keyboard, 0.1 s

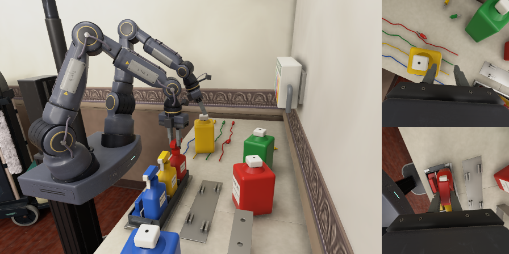R -81 388 860, -1 100 0, 90 1 -44, 23. L 50 341 1121, 37 93 3, 8 0 -100, 43. Base. Camera 593, -2 35 94, 100 4 0

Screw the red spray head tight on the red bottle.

R> k1 e12 x23
